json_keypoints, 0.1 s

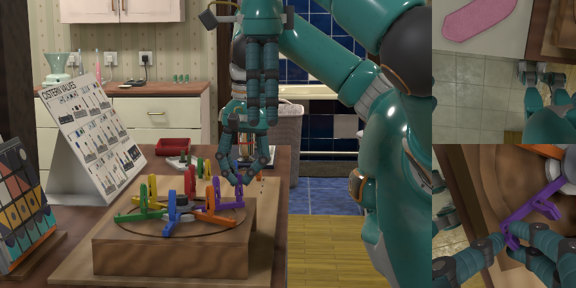R 378 -28 141, 7 1 -100, 97 -25 7, 1, tips 0 -7 145, 12 13 147, -12 9 146. L 344 296 324, 0 0 -100, 0 -100 0, 126, tips 0 75 145, 12 -74 147, -12 -74 147. Base. Camera 353 1223 466, 6 -98 -20, -100 -6 -2
{"right": {"points": [369.8, -28.9, 260.4, 368.0, -25.3, 140.0, 388.2, -30.6, 141.4], "thumb": [0.0, -6.9, 145.2], "index": [11.5, 13.0, 147.2], "middle": [-11.5, 9.3, 146.1]}, "left": {"points": [344.3, 296.2, 444.4, 344.6, 223.0, 324.5, 344.3, 369.1, 324.3], "thumb": [0.0, 75.1, 145.4], "index": [11.5, -74.1, 146.5], "middle": [-11.5, -74.1, 146.5]}, "base": [0.0, 0.0, 0.000]}

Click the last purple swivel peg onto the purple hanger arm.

{"right": {"points": [370.4, -30.4, 260.4, 369.0, -27.0, 140.0, 388.3, -31.8, 141.3], "thumb": [0.0, 6.0, 139.0], "index": [11.5, 0.4, 142.2], "middle": [-11.5, 0.2, 142.0]}, "left": {"points": [344.3, 296.3, 444.3, 344.6, 223.1, 324.4, 344.4, 369.2, 324.2]}}
